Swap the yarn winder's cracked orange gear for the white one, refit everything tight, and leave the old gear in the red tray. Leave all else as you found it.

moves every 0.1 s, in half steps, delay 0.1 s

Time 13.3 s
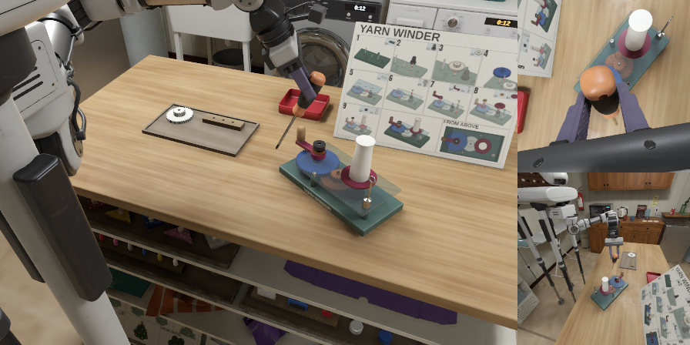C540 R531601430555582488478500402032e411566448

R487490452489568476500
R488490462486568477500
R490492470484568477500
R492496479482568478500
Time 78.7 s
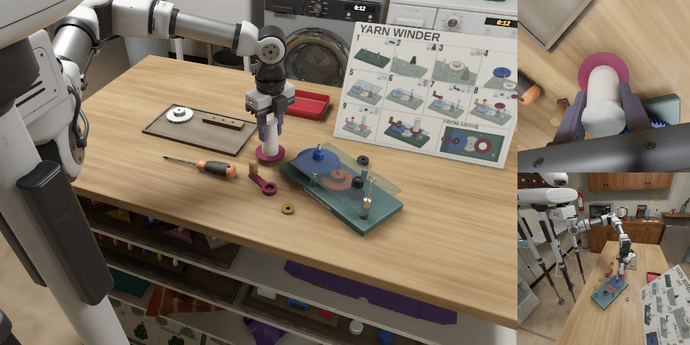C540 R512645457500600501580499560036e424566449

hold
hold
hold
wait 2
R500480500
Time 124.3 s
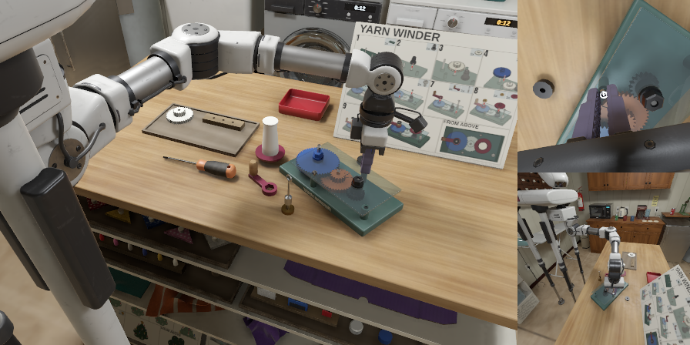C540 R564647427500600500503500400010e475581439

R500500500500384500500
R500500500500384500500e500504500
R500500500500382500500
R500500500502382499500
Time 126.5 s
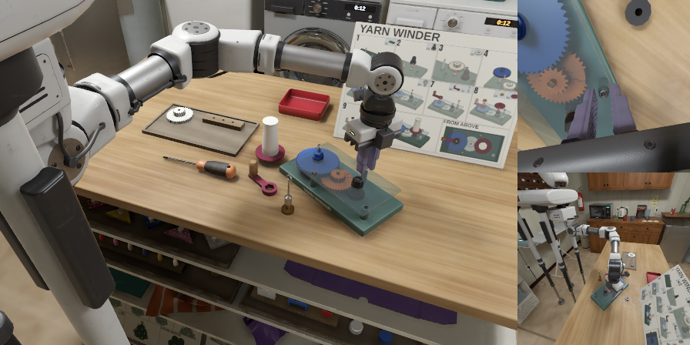C540 R564647427500600500597500524017e475581438

R500500500500622500500
R500500500500622500500
R500500500500622500500
R500500500501622502500
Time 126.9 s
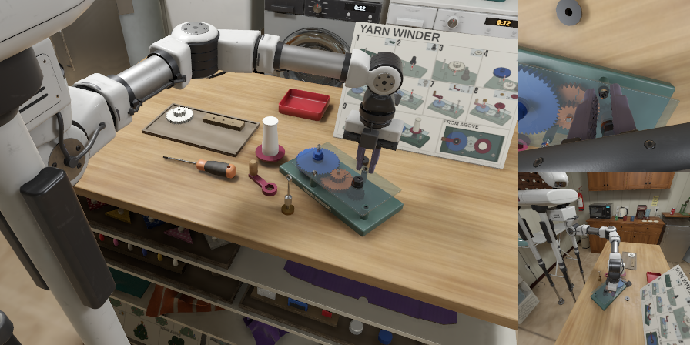C540 R564647427501600500579500439017e475581439

R500500500501622502500
R500500500500622500500
R500500500500622500500
R500500500500622500500
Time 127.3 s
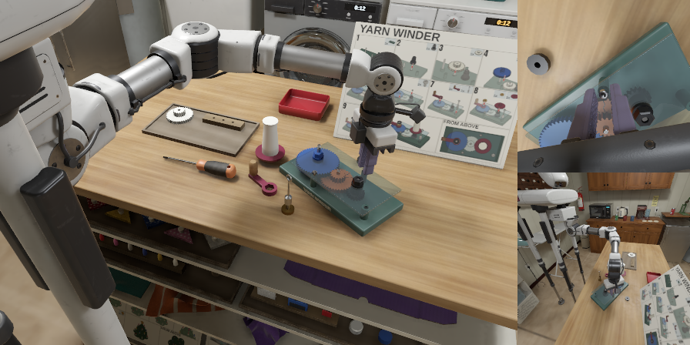C540 R564647427500600501501501400017e475581439

R500500500501622502500
R500500500501622502500
R500500500498622501500
R500500500498622501500
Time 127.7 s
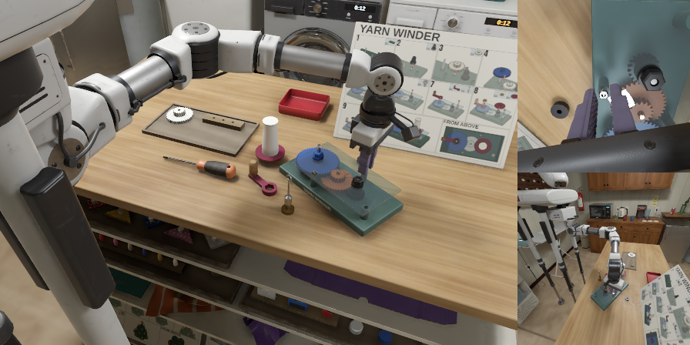C540 R564647427500600500416500446017e475581439

R500500500500622500500
R500500500500622500500
R500500500501622502500e500508500
R501500502501622502500
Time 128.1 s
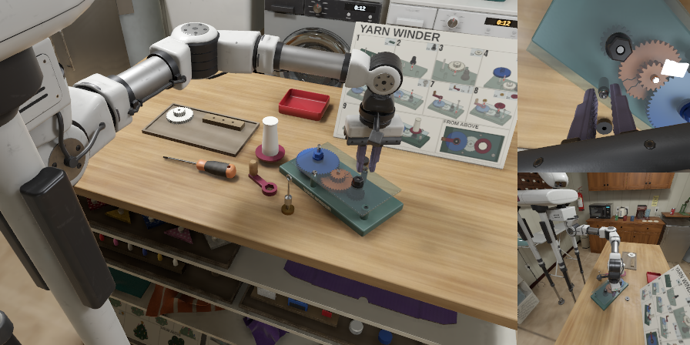C540 R564647427500600500402500522017e475582439

R500500500500614500491
R500500500500572500500
hold
R500500500500504500500
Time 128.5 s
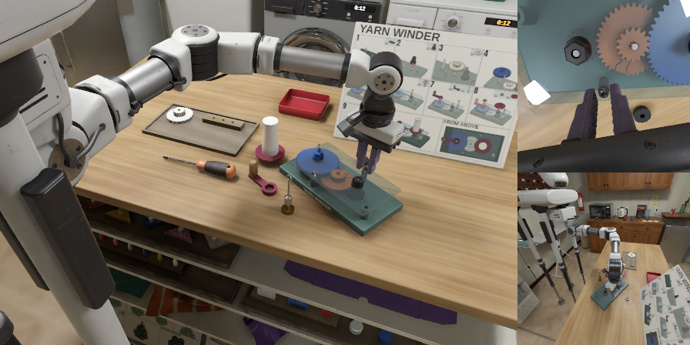C540 R564647427500600500428500569010e475582439

hold
hold
R500500500500492500497
R500500500500450500500
R500500500500404500500
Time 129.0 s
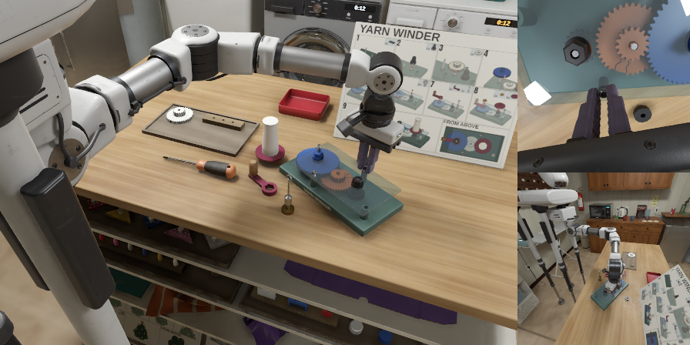C540 R564647427501600500424500565010e475582439

R500500500500382500500
R500500500500378500500
R500500500500378500500
R500500500500378500500
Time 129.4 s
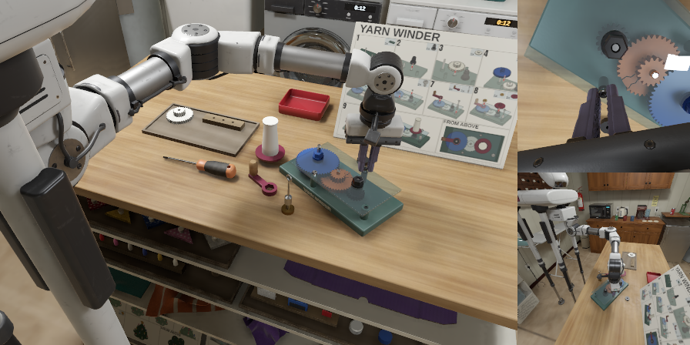C540 R564647427500600500401500485010e475582438

R500500500499378498500
R500500500501378498500e497506503
R500500500500378500500
R500500500500378500500
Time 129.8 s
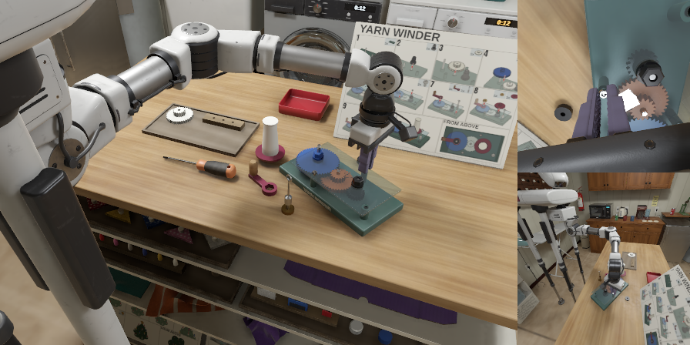C540 R564647427500600500450501413010e475582439

R500500500500378500500
R500500500499378498500
R500500500501378498500
R500500500502378499500
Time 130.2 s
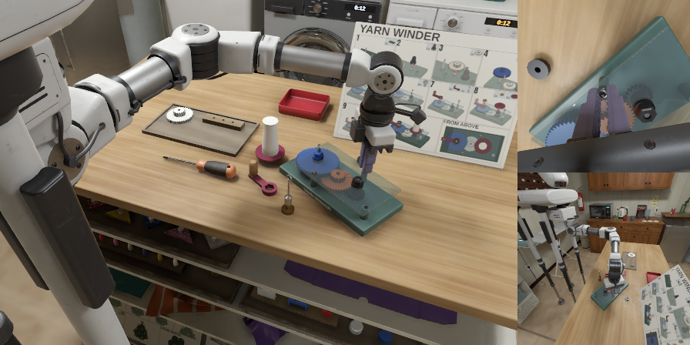C540 R564647427501600500537500407010e475581439

R500500500500378500500
R500500500500378500500
R500500500500378500500
R500500500500378500500
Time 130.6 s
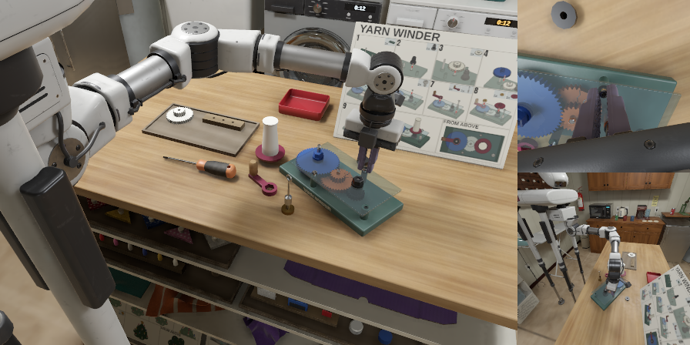C540 R564647427500600500596500471010e475581438

R500500500499378498500e501506502
R500500500499378498500
R500500500500378500500
R500500500500386500508
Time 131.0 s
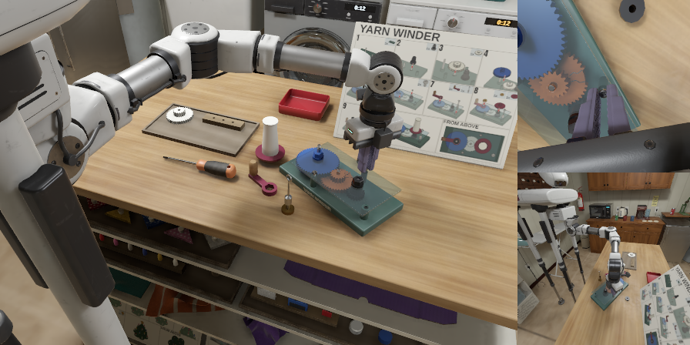C540 R564647427501600500582499557010e475581439

R500500500500428500500
R500500500500472500500
hold
hold
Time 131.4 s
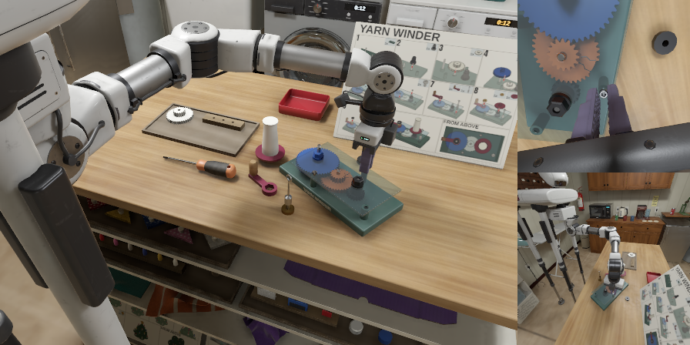C540 R564647427500600500550500587018e475581439

hold
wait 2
R500500500500550500500
R500500500500600500500
R500500500500622500500
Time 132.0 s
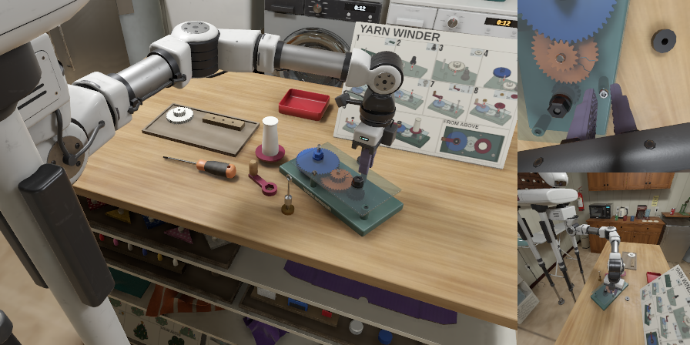C540 R564647427500600500570500572018e475581439

R500500500500622500500
R500500500500622500500
R500500500501622502500
R500500500501622502500
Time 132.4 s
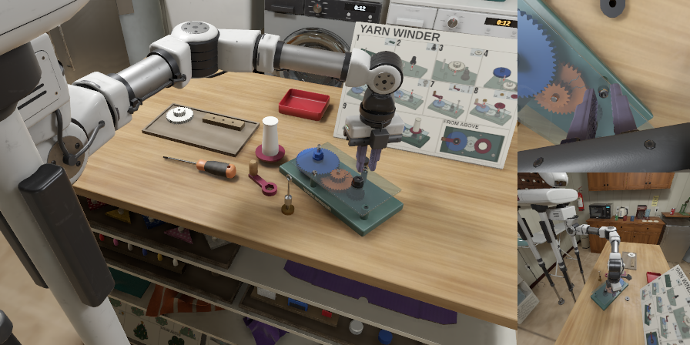C540 R564647427500600500600500490018e475581438

R500500500500622500500
R500500500500622500500
R500500500500622500500
R500500500500622500500
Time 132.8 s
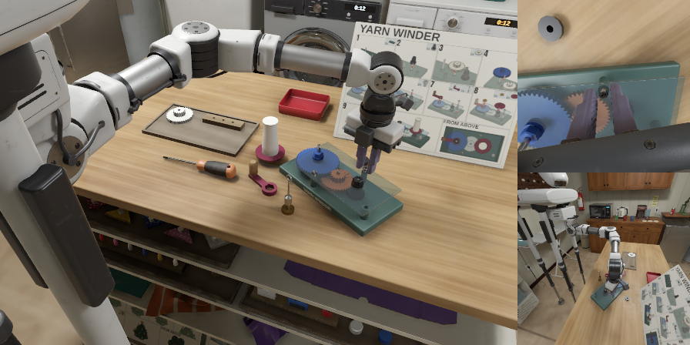C540 R564647427500600500554500416018e475581438

R500500500500622500500e499510502
R500500500500622500500
R500500500501622502500
R500500500501622502500
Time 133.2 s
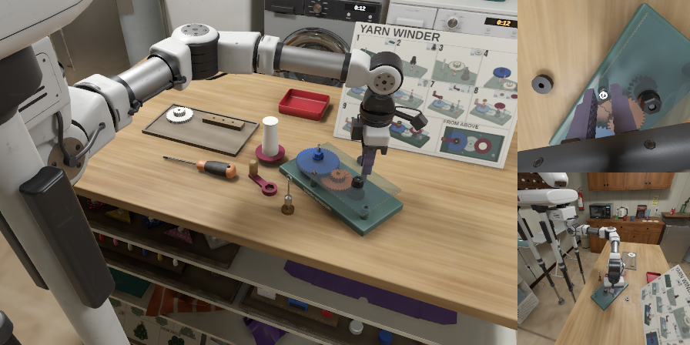C540 R564647427500600501458501409018e475582439

R500502500501622502500
R500502500498622501500
R500500500498622501500
R500500500500622500500
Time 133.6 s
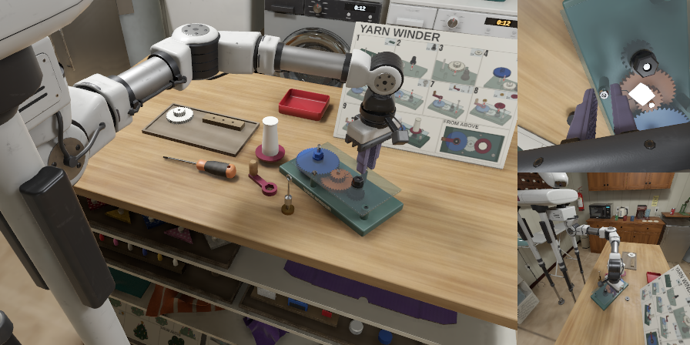C540 R564647427500600500406500466018e475582439

R500500500500622500500
R498500501501622502500
R500500500501614502490
R500500500500572500500
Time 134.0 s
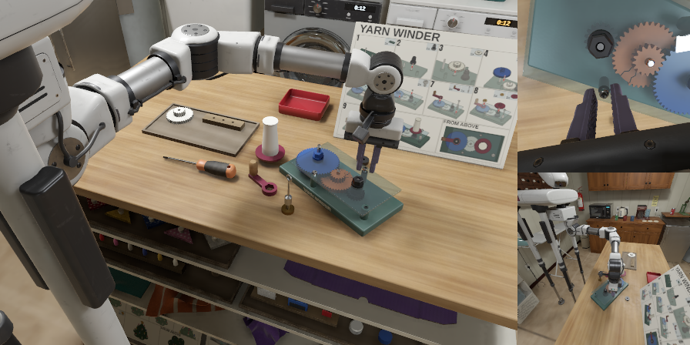C540 R564647427500600500420500560018e475582438

R500500500500526500500
R500500500500504500500
hold
hold
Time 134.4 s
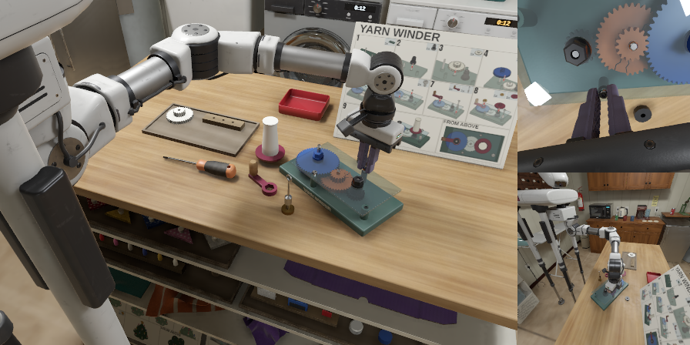C540 R564647427500600500428500569010e475582439

R500500500500492500500
R500500500500450500497
R500500500500404500500
R500500500500382500500
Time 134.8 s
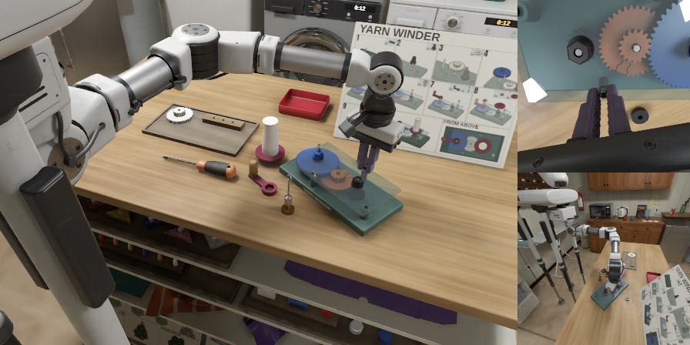C540 R564647427500600500408500540010e475582438

R500500500501378498500e501506502
R500500500501378498500
R500500500499378498500
R500500500500378500500
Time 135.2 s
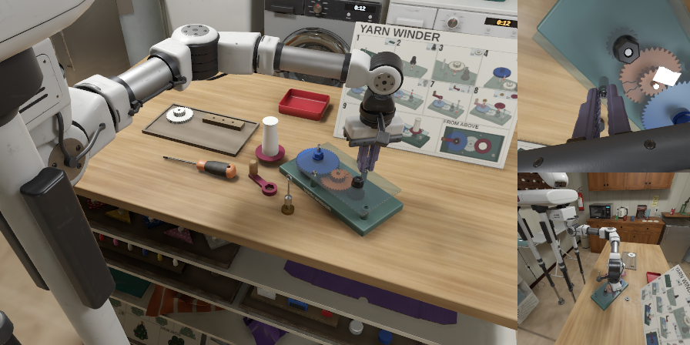C540 R564647427500600501412501453010e475582439

R500500500500378500500
R500500500499378498500
R500500500499378498500
R500500500500378500500
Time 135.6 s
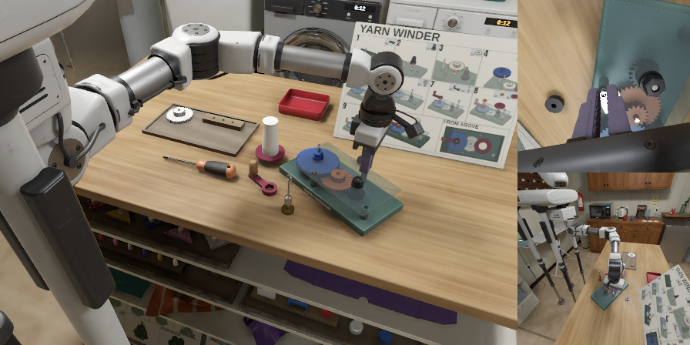C540 R564647427500600500471500404010e475582439

R500500500500378500500
R500500500499378498500
R500500500499378498500
R500500500500378500500e500504500
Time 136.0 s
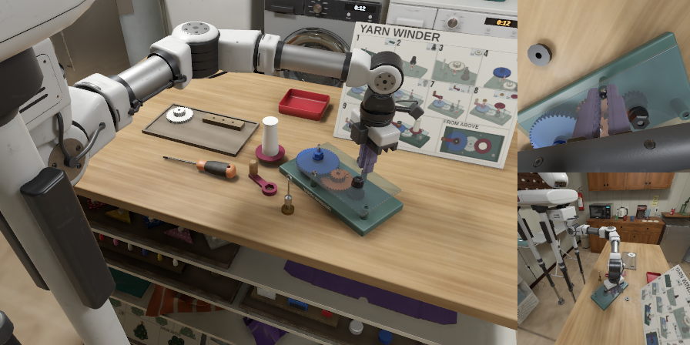C540 R564647427501600500566500425010e475581439

R500500500500378500500
R500500500500378500500
R500500500500378500500
R500500500500378500500
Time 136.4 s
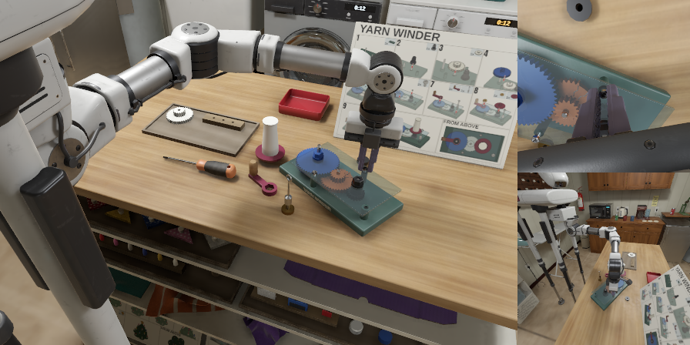C540 R564647427500600500600500493010e475581439

R500500500500378500500
R500500500500378500500
R500500500502386499507
R500500500502428499500
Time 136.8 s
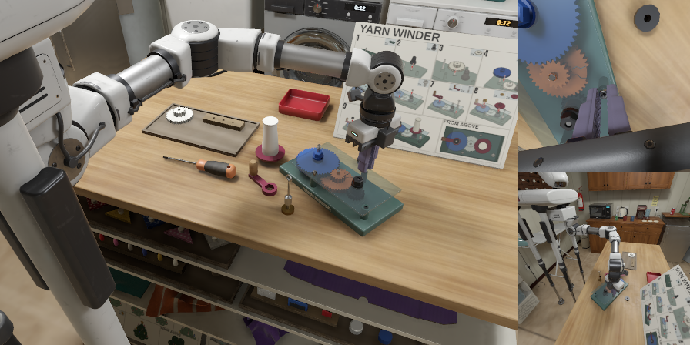C540 R564647427500600500568500574010e475580438

R500500500500474500500
hold
R500500500500500500500
hold
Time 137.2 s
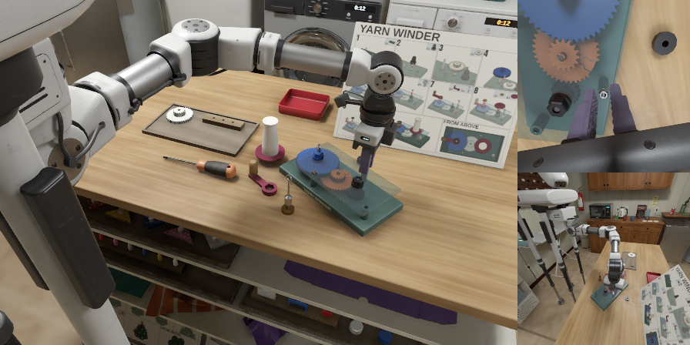C540 R564647427500600500550500586017e475580438

hold
R500500500500550500500
R500500500500600500500
R500500500500620500500e499512502
R500500500500622500500
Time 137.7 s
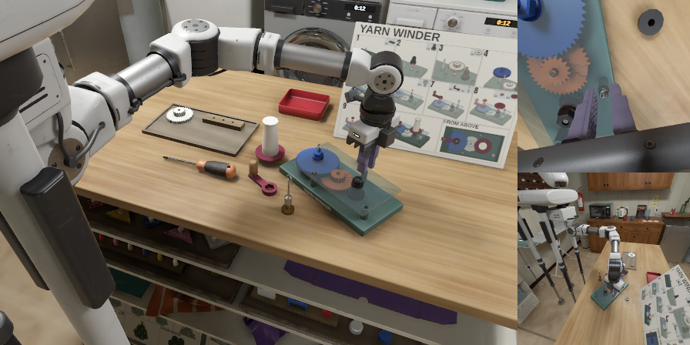C540 R564647427500600500589500545017e475581439

R500500500500622500500
R500500500501622502500
R500500500501622502500
R500500500500622500500
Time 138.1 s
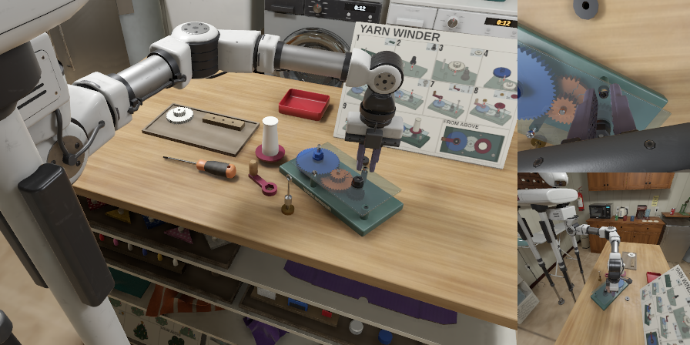C540 R564647427500600500585500448017e475581438

R500500500500622500500
R500500500500622500500
R500500500500622500500
R500500500500622500500
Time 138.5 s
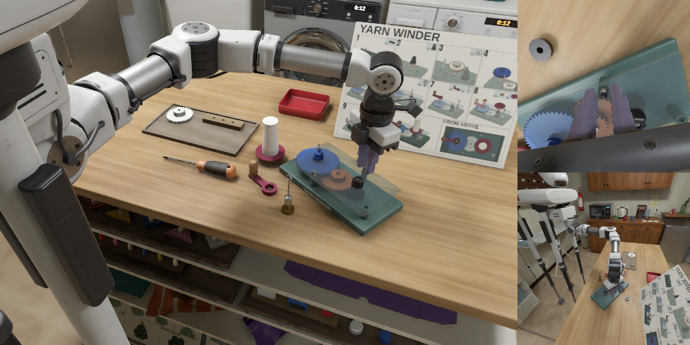C540 R564647427500600500523500403017e475581439

R500500500501622502500
R500500500501622502500
R500500500500622500500e501510502
R500498500498622501500
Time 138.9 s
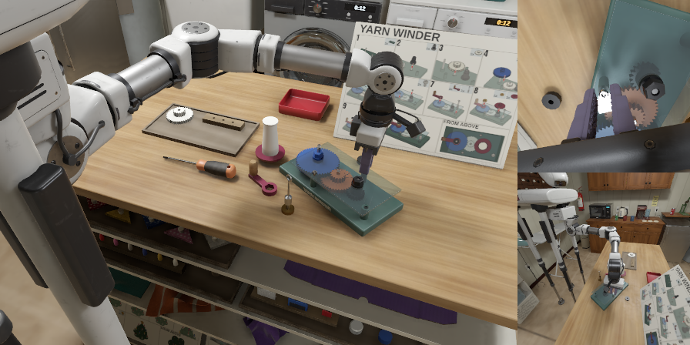C540 R564647427501600500430501429017e475582439

R500500500501622502500
R500500500501622502500
R500500500500622500500
R500500500500622500500
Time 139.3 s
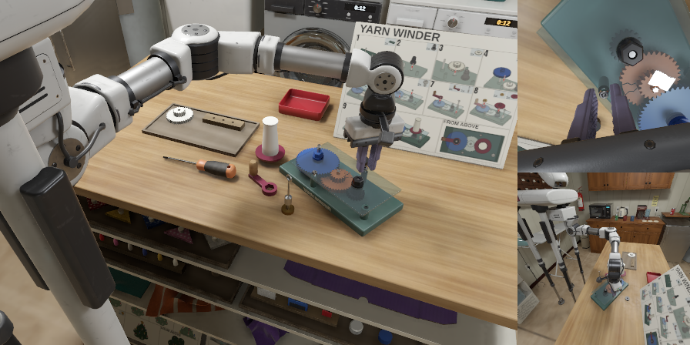C540 R564647427501600500401501510017e475582439

R500500500501622502500
R500500500501614502491
R500500500500572500500
R500500500500528500500
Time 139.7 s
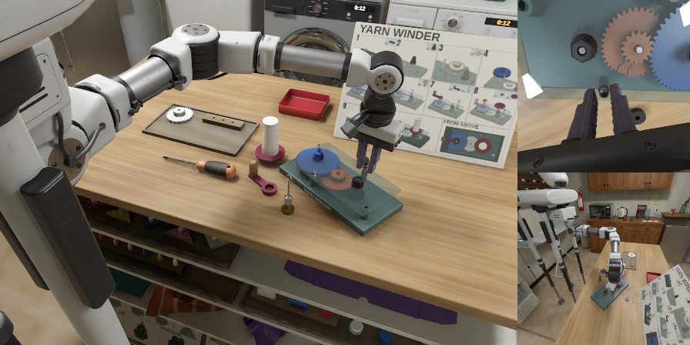C540 R564647427500600500427500568017e475582439

hold
hold
hold
R500500500500490500500
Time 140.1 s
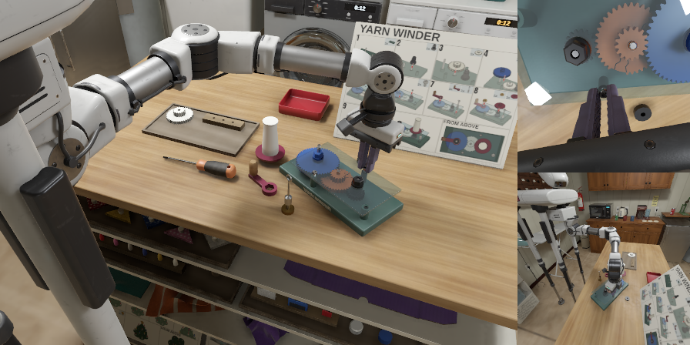C540 R564647427500600500428500570009e475582439

R500500500500450500497
R500500500500404500500
R500500500500382500500
R500500500499378498500
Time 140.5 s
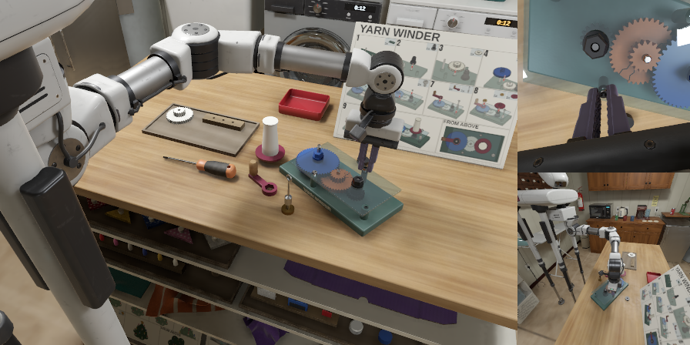C540 R564647427500600500400500507009e475581438

R500500500499378498500e497506503
R500500500500378500500
R500500500500378500500
R500500500499378498500
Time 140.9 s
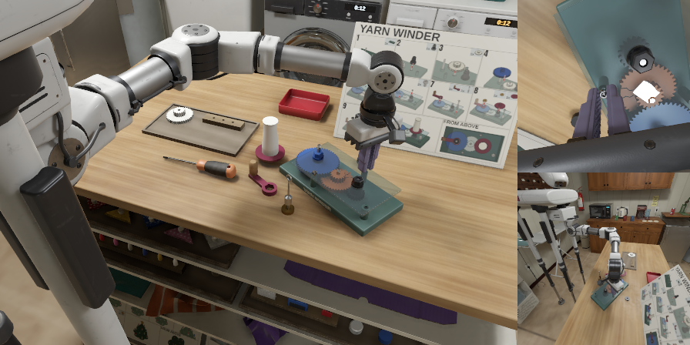C540 R564647427500600500424500435009e475582438

R500500500499378498500
R500500500500378500500
R500500500500378500500
R500500500502378499500
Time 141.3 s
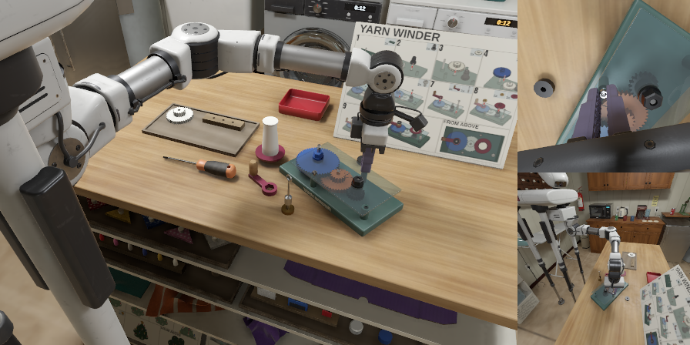C540 R564647427500600500504500400009e475581439

R500500500502378499500
R500500500500378500500e498506501
R500500500499378498500
R500500500499378498500
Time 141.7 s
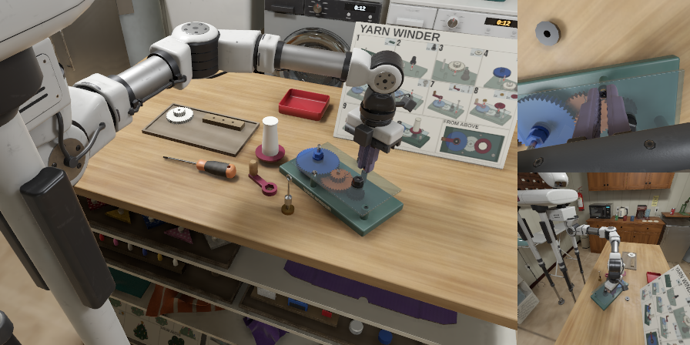C540 R564647427500600500581500441009e475582439

R500500500500378500500
R500500500500378500500
R500500500500378500500
R500500500500378500500
